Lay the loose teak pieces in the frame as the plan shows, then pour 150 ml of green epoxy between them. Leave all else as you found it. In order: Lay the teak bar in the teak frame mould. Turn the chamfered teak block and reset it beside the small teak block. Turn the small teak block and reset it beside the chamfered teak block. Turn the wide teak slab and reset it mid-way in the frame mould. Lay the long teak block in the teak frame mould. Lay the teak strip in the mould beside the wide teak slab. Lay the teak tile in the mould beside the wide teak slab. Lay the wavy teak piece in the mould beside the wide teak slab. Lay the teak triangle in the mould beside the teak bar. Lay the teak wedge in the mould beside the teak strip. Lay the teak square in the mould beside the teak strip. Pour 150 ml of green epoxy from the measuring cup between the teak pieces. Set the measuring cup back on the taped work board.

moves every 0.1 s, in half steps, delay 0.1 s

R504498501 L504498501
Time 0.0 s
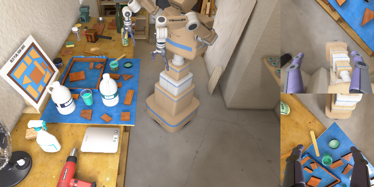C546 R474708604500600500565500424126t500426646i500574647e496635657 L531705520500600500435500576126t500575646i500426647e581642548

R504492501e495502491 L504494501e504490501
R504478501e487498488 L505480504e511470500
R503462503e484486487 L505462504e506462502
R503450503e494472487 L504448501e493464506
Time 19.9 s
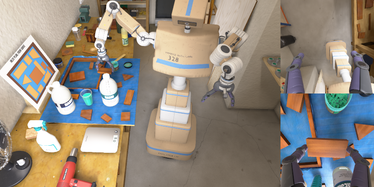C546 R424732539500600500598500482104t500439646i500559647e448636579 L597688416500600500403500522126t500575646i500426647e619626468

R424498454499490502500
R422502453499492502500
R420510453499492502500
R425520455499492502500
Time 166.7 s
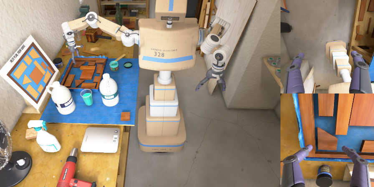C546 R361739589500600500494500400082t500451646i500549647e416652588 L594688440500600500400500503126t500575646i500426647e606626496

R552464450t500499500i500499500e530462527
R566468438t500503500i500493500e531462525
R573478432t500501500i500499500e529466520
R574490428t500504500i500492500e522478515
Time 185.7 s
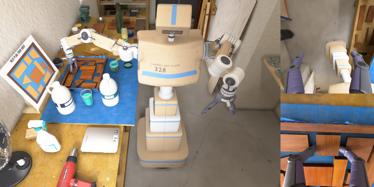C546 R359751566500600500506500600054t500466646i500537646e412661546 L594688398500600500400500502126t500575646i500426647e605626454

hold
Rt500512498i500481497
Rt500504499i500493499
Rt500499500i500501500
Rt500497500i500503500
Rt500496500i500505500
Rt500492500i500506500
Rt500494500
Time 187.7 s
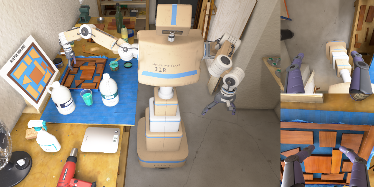C546 R359739567500600500506500600069t500457646i500542646e414652545 L594688398500600500400500502126t500575646i500426647e605626454

hold
R508492497500514506500t500496500i500504500
R514486493501528513500e530478538
R522478489503538519500
R525476486504544521500
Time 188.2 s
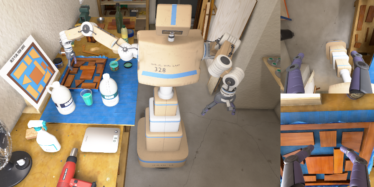C546 R361738565494600502519500598075t500454646i500545646e420648553 L594688398500600500400500502126t500575646i500426647e605626454

R526478483506546522500
R525482480509548521500
R526486478511548520500
R526490478511548520500
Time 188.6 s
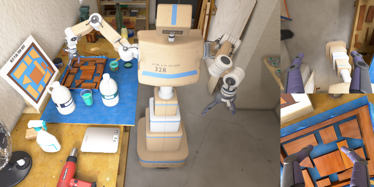C546 R365733561480597512551500586076t500453646i500546646e430643561 L594688398500600500400500502126t500575646i500426647e604626454

R527492476514548519500
R529494477517548517500
R527498476517548516500
R527500476518550514500e454488438
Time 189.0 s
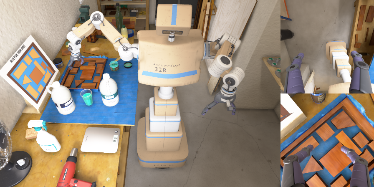C546 R371732557474591531578500563076t500453646i500546646e427641557 L594688398500600500400500502126t500575646i500426647e604626454

R526500478520550510500e445480411
R527500476522550509500e442484397
R527502476522548509500e446500394
R526502478521548506500e451512396
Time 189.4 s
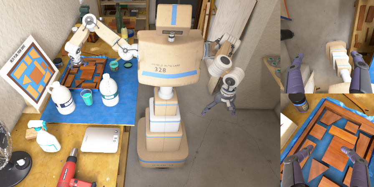C546 R375732552481584550593500536076t500453646i500546646e419638543 L594688398500600500400500502126t500575646i500426647e604626454

R522504483518542503500e462520412
R515502489514532502500e473522433
R511500494510520502500e484516455
R507498499e492508473
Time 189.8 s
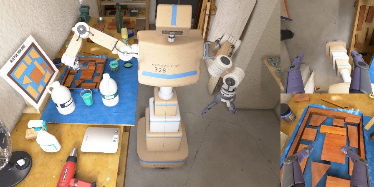C546 R380733548497575566600500505076t500453646i500546646e410642523 L594688398500600500400500502126t500575646i500426647e605626454

R504498500500502500500
R504498501500502500500
hold
hold
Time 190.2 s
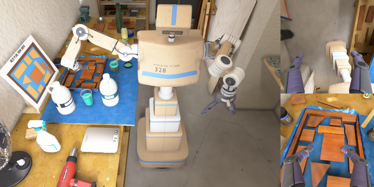C546 R380734548498574567600500502076t500453646i500546646e410642522 L594688398500600500400500502126t500575646i500426647e605626454

hold
hold
B503500500
B512499500
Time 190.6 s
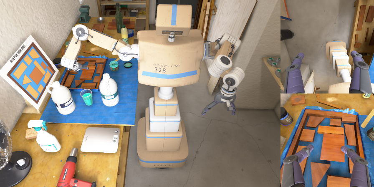C546 R380734548498574567600500502076t500453646i500546646e410642522 L594688398500600500400500502126t500575646i500426647e605626454

B522498499
B529498499
B529499499
B522499499
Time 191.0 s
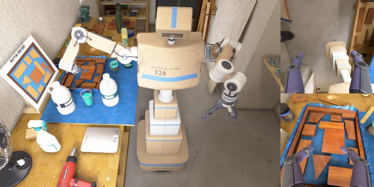C546 R379734536499574567600500502076t500453646i500546646e409642511 L592688386500600501400500502126t500575646i500426647e603626443

B511499499
hold
hold
hold
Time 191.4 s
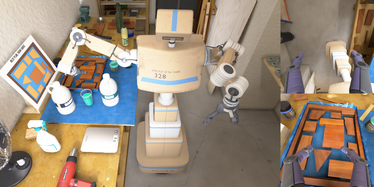C546 R379734535499574567600500502076t500453646i500546646e409642509 L592687385500600500400500502126t500575646i500426647e604626440

hold
hold
hold
hold
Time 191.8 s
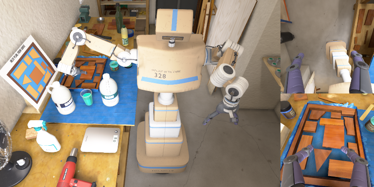C546 R379734534499574567600500502076t500453646i500546646e409642509 L592688384500600500400500502126t500575646i500426647e603626440

R516478491e507482488
R531458476e519458475
R543440463e531438461
R551434454e541430452
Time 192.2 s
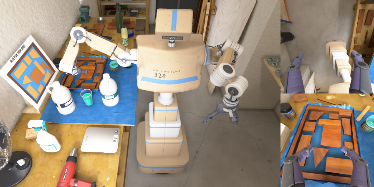C546 R384726530498574567600501502076t500453646i500546646e413633505 L592688384500600500400500502126t500575646i500426647e603626440

R552434445e548432440
R553442437e547444441
R551456428e535464450
R545468419
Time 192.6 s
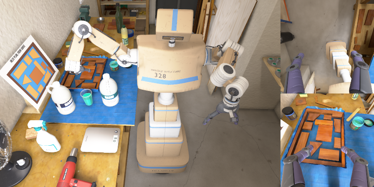C546 R395715516498574567600501502076t500453646i500546646e423621494 L592688384500600500400500502126t500575646i500426647e603626440

R539480414
R539488408
R535498406 L503500503
R531506407
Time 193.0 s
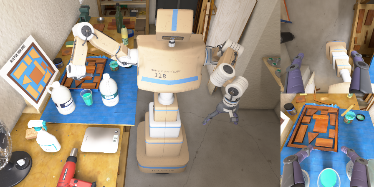C546 R403712496498574567600501502076t500453646i500546646e425621482 L592688384500600500400500502126t500575646i500426647e603626440

R523514406
R516524407
R503538413
R494548418
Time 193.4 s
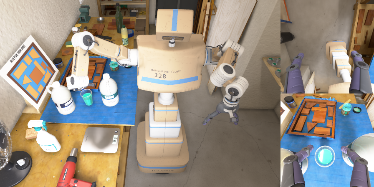C546 R405718477498574568600501502076t500453646i500546646e427628465 L592688384500600500400500502126t500575646i500426647e603626440

R490546434
R491534453
R493522474
R496510488
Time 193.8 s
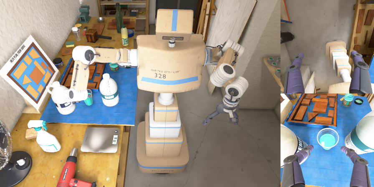C546 R403726465499574568600500502076t500453646i500546646e428637454 L592688384500600500400500502126t500575646i500426647e603626440

hold
hold
hold
hold
hold
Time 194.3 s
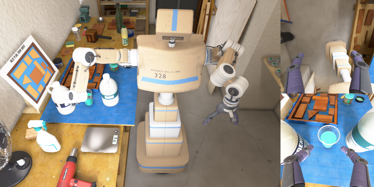C546 R403727465499574567600500502076t500453646i500546646e429637454 L592688384500600500400500502126t500575646i500426647e603626440

hold
hold
R502496505
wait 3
R507510516
R510524530
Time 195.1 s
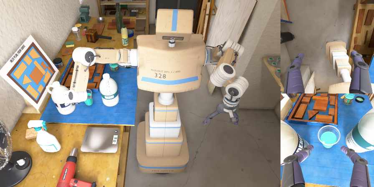C546 R403727465499574567600500502076t500453646i500546646e428637455 L592688384500600500400500502126t500575646i500426647e603626440

R508536540
R504540545
R504540545
R502536538
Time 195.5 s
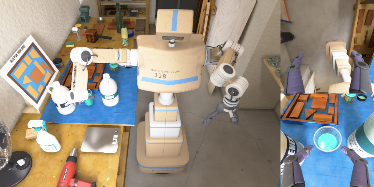C546 R404735473499574567600500502076t500453646i500546646e421641460 L592688384500600500400500502126t500575646i500426647e603626440

R501526529
R503516520
R504508512
R501502507
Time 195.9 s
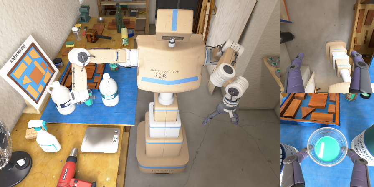C546 R404741478499574567600500502076t500453646i500546646e418643461 L592688384500600500400500502126t500575646i500426647e603626440

hold
hold
hold
Rt500505500i500495500
hold
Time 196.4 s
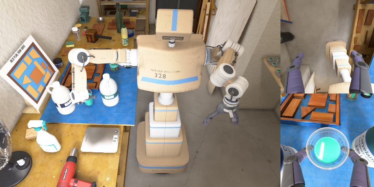C546 R404741479499574567600500502075t500454646i500545646e418643462 L592688384500600500400500502126t500575646i500426647e603626440

Rt500505500i500495500
Rt500505500i500495500
Rt500505500i500495500
Rt500505500i500495500
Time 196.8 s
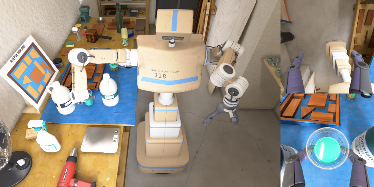C546 R404741479499574567600500502061t500461646i500539646e418643462 L592688384500600500400500502126t500575646i500426647e603626440

Rt500505500i500495500
Rt500499500i500495500
Rt500502500i500497500
Rt500506499i500492499
Rt500510499i500488498
Ri500487498
R503494503t500510499i500486498
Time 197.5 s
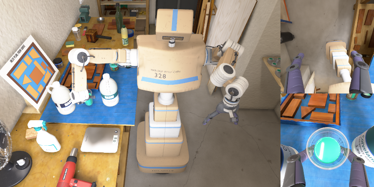C546 R404741479499574567600500502055t500464646i500536646e418643462 L592688384500600500400500502126t500575646i500426647e603626440

R503490503t500510498
R503480503
R503466503
R503448503
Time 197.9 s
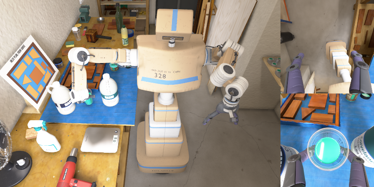C546 R404739479499574567600500502053t500465646i500535646e418642462 L592688384500600500400500502126t500575646i500426647e603626440

R502428501
R497432512500496500500
R490464535500490500500
R483488558500486500500
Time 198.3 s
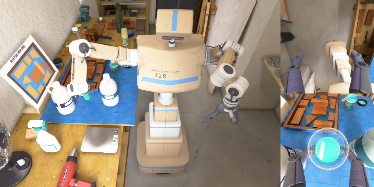C546 R403727482496575566600500505053t500466646i500535646e421632469 L592688384500600500400500502126t500575646i500426647e603626440

R475496574502482501500
R472496581502478501500
R473496584500476500500
R475496585500476500500
